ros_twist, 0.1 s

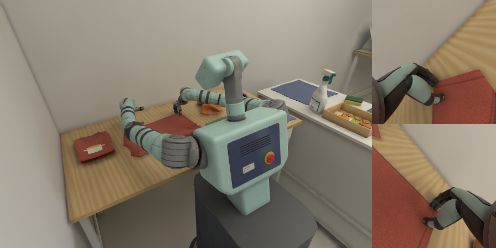R 729 -67 793, 0 1 -100, 100 9 0, 28, tips 13 19 104, 18 60 105, 3 60 105. L 790 250 794, 0 0 -100, -100 -9 0, 27, tips 13 -19 104, 18 -59 105, 4 -59 106. Base. Camera -401 466 1523, 74 -39 -55, -48 -87 -4

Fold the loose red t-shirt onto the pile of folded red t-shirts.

right_twist: {linear: {x: 0.000, y: 0.000, z: 0.000}, angular: {x: 0.00, y: 0.00, z: 0.00}}
right_gripper: {position: 0.027}
right_thumb: {thumb_x: 0.000, thumb_y: 0.000, thumb_z: 0.000}
right_index: {index_x: 0.000, index_y: 0.000, index_z: 0.000}
right_middle: {middle_x: 0.000, middle_y: 0.000, middle_z: 0.000}
left_twist: {linear: {x: 0.000, y: 0.000, z: 0.000}, angular: {x: 0.00, y: 0.00, z: 0.00}}
left_gripper: {position: 0.028}
left_thumb: {thumb_x: 0.000, thumb_y: 0.000, thumb_z: 0.000}
left_index: {index_x: 0.000, index_y: 0.000, index_z: 0.000}
left_middle: {middle_x: 0.000, middle_y: 0.000, middle_z: 0.000}
cmd_vel: {linear: {x: 0.000, y: 0.000}, angular: {z: 0.00}}
